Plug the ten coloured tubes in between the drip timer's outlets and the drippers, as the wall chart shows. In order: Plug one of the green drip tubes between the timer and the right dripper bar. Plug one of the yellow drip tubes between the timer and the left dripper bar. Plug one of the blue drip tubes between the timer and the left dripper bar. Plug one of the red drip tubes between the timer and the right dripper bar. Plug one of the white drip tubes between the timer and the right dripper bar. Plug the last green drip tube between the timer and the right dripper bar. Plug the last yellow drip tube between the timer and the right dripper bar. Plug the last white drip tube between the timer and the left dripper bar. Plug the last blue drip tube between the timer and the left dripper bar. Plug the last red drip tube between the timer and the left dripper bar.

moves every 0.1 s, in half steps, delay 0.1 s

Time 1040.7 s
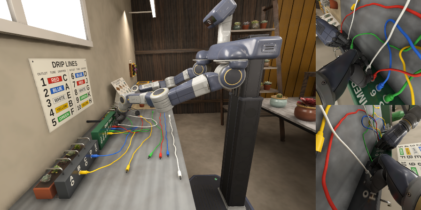C517 R425605527443582499501499400002t519533607i519556609m507545563r490543556l478542551e525548561 L424605482439576480492469405002t519465607i519442608m507455563r490457556l478459551e503544413

R492496500
hold
Rt500518489i504483489 Lt500483490i502515491
R498496498t500506497i501494497 L498500496t500494497i501506497
R502498496t500499500i500501500 L502500496t500501500i500499500
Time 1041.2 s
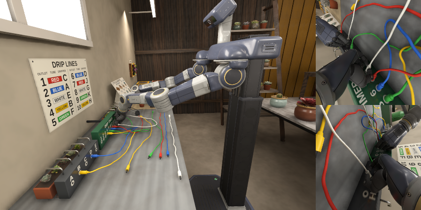C517 R425605527443582499501499400002t519533607i518556609m507545563r490543556l478542551e525548561 L424605482439576480492469405002t519465607i519442608m507455563r490457556l478459551e503544413

R504498496t500498500i500502500 Lt500503500i499498500
Rt500496500i500504500 Lt500504501i499496500
R506500498500500504500t500495500i500504500 L506498498500500502500t500504500i499496500
R510500500500500508500t499494501i499507499m500499505r500498503l500498504e514504510 L512500498500498506500
R518500502500502514500t499497499i499505499m500499506r500499503l500499503 L520500500500496510500
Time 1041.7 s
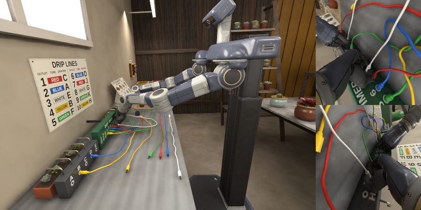C517 R425606527442581499501499400008t519529607i518560609m507545563r490543556l478542551e527549562 L424605482438576480493469405007t519469607i519438608m507455563r490457556l478459551e503544411

R524498502500504518500t499502499m500500506r500498506l500498506 L526500499502494514500e499502474
R518498500500504514500m499500506r500499504 L520500500502496510500t499500500i500499500m500501504r500502503l500500502
Rm499499505r500500503l500500503 Lm500502507r500501503l500501503
Rm500499504r500500502l501500502 Lm500502507r500502506l501502506
Rt500501500m500500502r500500502 Lt499500500i499500500m500500506r500501504
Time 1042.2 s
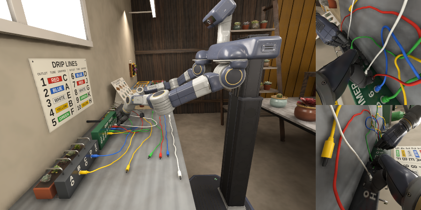C517 R429605527433574501498500400011t518529606i517565608m506544571r490541562l478539557e535553567 L428605482433571478498469405009t519470606i518436608m507455565r490458558l478459552e503545406

Lm500500504r500500504l500500503
Rr500500502l500500501 Lm500500503r500500502l500500502
Rr500499501 Lr500500502l500500502
Rr500499501
Lr500500502
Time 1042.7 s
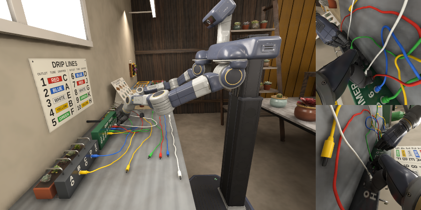C517 R428605527433574501498500400009t518530606i517565608m506543574r490540566l479539560e535552567 L427605482433571478498469405008t518470606i518436608m507457574r490459565l478461559e503545406

Lr500501501
Lr500501501
L502496496
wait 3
R504498498t500505500i501494500 L504500498t500495500i501505500
R504500496 L504500496500500502500
Ri501494500 L504500496i501505500
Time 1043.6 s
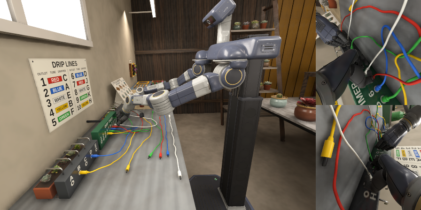C517 R429605527433574501499500400008t518531606i518564608m506543574r490540566l479539560e535552567 L427605482433571478498469405007t518469606i518437608m507457574r490460566l478461559e503545406

Ri501494500 Li500505500
R502496500i501494500 L502496498t500499500i500505500
R500492502t499501500i500494499 L500494500t500498500i501505500
R496492500t500503500i500495499 L496494500t500497500i501505500
R492496498t500501499i500497499 L492496498t500500499i500502499
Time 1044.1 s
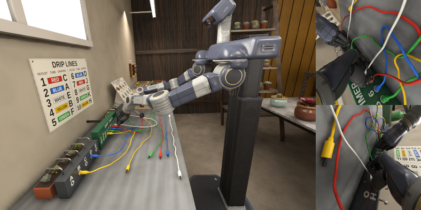C517 R429605527433574501499500400000t518535607i519554608m506543574r490540566l479539560e535552567 L427605482432570478498469405000t518465607i519445608m507457574r490460566l478461559e503545406

R488496498t500506497i501493496m500500498r500500498l500500498 L488496496t500494497i501507496m500500498r500500498l501500499
R484496500t501511494i503489493m500500497r500500497l501500497 L484498494t501489494i502511493m500500497r500500497l501500497
R482498502t501512493i503488492m500500497r500500497 L482498492t500487494i502512493m500500497r500500497
R480498502m500500497r500500497l501501497 L478498490m500500497r500500497l501500497
R478496504t500512494m500500497r500500497 L476498491t500487493m500500497r500500497
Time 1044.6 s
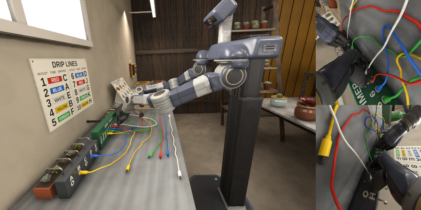C517 R428605527434575500499499400000t519535606i519554608m506544572r490540564l479539557e533552565 L427604482433571479498469405000t519465606i519446608m507457571r490460564l479461557e503545408

R476496505502502502500i502488494m500500497r500500497l500500498 L476498491m500500497r500500497l500500498
R478496504m500500497r500500497l500500498 L480498492
Lm500500497r500499497l500500498
R492496504m500500497r500501497l500501498 L490498492
R500498504 L498500494t499488494m500500497r500499498l500499498
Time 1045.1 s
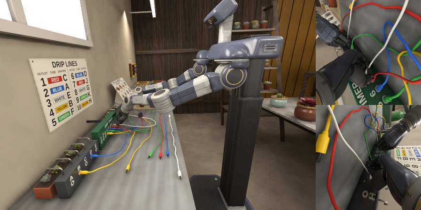C517 R426605527434575500499500400000t521535606i520553607m506544567r490540559l479540553e531552564 L425605482433571479498469405000t520465606i520446608m507457567r490460559l479460554e503545409

R502498502 L500500494
Rm500501498r499501499l500501499 L500500494m500499498r500499498
hold
Lm500499499r499499499l500499499
Rt499512494r500502499
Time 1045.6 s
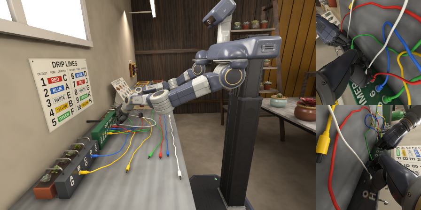C517 R426605527433575501499500400000t519535606i520552608m506545563r490542556l478542551e532553565 L425605482432570479498469405000t519465606i520446608m507456563r490458556l478459552e503545408

Rr500501500 Lr500499500
Rt499507496i500494495m500500503r500500502l500500501 Lt499493496i500507495m500500503r500500502l500501501
Rt499499499i499504498m500500506r500498506l501498503 Lt498500499i499498498m500501506r500501504l501502506
Rt499494501i499511500m500497508r500497506l501498507 Lt499505500i499491500m500503508r500502508l501502505
Rt499493501i498511500m500500504r500499507l500499504 Lt499506501i499490500m499501508
Rt499493502i499509501m500500502l500500502 Lt498507502l500500502
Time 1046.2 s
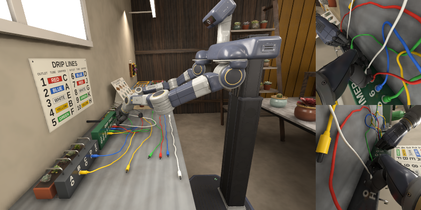C517 R426605527433574501499500400003t519533605i519560607m506543570r490540562l479540556e533552565 L425605482432570478498469405002t518466606i519440608m507458570r490460562l479461556e503545408

R502498500t499496501i499503500m500501504r500500502l500500502 Lt499503501i499497500r500500502
Rt500499500r500500501 Li499500500m500499501r500500502l500500502
Rt500501500i500499500 Lt500499499
Ll500500502
R504494498l501499501 L506494498
R510484498 L514478498
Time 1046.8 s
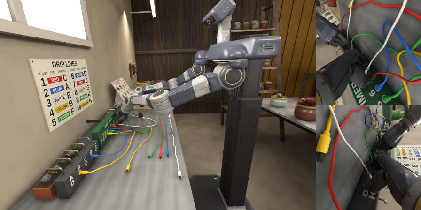C517 R426605528433574501498500400010t518529607i518565608m506544574r490540566l478540559e533552565 L425605482432570478498469405009t517470606i517435608m506457574r490460566l478461559e503545408

R518470498500502500500e510482520 L526462493500498500500l501500500
R528456501500510500500 L542452481504492502500
R538452505500520500500 L551454463510484502500
R546462513500528500500 L555468447514478504500e516508424
R548476519500534500500 L553482437516476504500
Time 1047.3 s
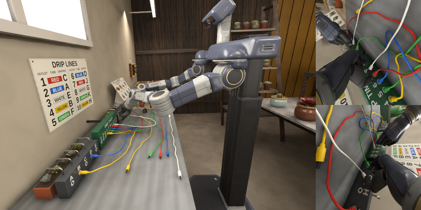C517 R432597529433574506490500400010t518529607i518565608m506544574r490540566l479539560e539548572 L433595478433571477504473404009t517470606i517435608m506457574r490460566l479461559e503544397

R546484523500536500500 L549492435516474504500
R547490525500536498500 L545494437516472504500
R545494525500536498500e526454523 L543496441514472506500
R544494523498536500500e534494513 L541496443512472506500
R542494521498536500500e544540503 L541498443512472506500
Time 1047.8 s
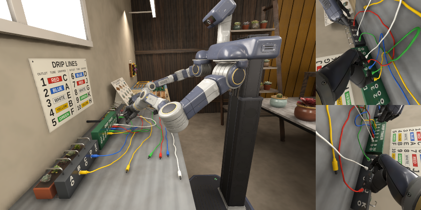C517 R444593536439574528459501409010t518529607i518565608m506544574r490540566l479539560e551535582 L446593461436571472529488405009t517470606i517435608m506457574r490460566l479461559e514553378

R540494523500536500500e546564493 L541498445510474506500
R539496525500536500500 L539498445508474506500
R539498525500536500500 L537498445506472504500
R539498525502536498500 L539500447506472504500
R539498525502536498500 L539500447504472504500e542526485
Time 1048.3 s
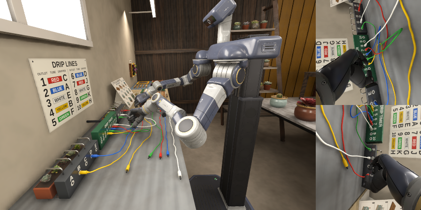C517 R456592543452575545431499427010t518529607i518565608m506544574r490540566l479539560e564549581 L457592445441572463552499415009t517470606i517435608m506457574r490460566l479461559e528564370

R540500523500536500500 L539502447504472502500
R540500523500536500500 L537502445502472500500
R541500525502536500500 L539502445502472500500
R543502525502536500500 L541502445502472500500
R543506525500536498500 L541504443500472498500
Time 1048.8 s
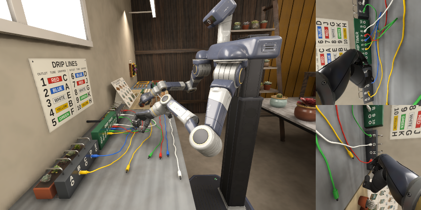C517 R467592551470575559411499455010t518529607i518565608m506544574r490540566l479539560e571562574 L467592430451572452573504432009t517470606i517435608m506457574r490460566l479461559e541571366

R543510525500536498500 L543506441500472496500
R543518525500536500500 L545512439500472494500e540508483
R542526523502536500500 L545522437500472494500
R534538519502534498500e505528474 L541534439500474494500
R526546515500530498500e504524476 L537546449502478494500
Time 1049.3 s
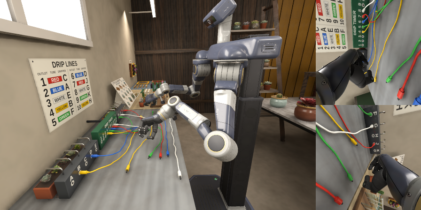C517 R479596558491575565401500488010t518529607i518565608m506544574r490540566l479539560e576571567 L480596414467574441588502453009t517470606i517435608m506457574r490460566l479461559e553575363

R516544510500518500500e506516482 L525550467502486496500
R508534504 L512544484
R504518500 L506526494
hold
hold
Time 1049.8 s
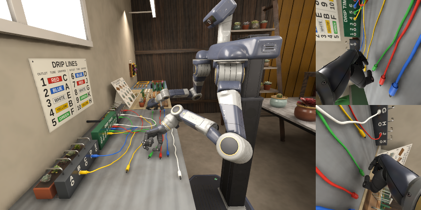C517 R483606561501576566400500502010t518529607i518565608m506544574r490540566l479539560e578574563 L485607406476575439593500463009t517470606i517435608m506457574r490460566l479461559e561574359

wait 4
R500500502 L500500502
hold
hold
L502500500498500498500
L502508500496500490500
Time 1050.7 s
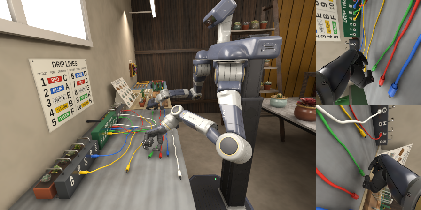C517 R483607561501576566400500502010t518529607i518565608m506544574r490540566l479539560e578574563 L485607406476575439593500463009t517470606i517435608m506457574r490460566l479461559e561574360

L500516500494500482500
L500520500494500484500
L500520498494500488500
L500514500
L500508502
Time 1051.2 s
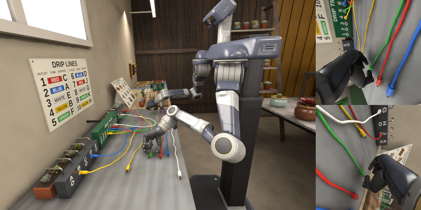C517 R483607561501575566400500502010t518529607i518565608m506544574r490540566l479539560e578574563 L485611406485574435592487463009t517470606i517435608m506457574r490460566l479461559e558576363

L496502502
L494500502
L494500502502500502500
L494502502502500506500
L496502502504500514500
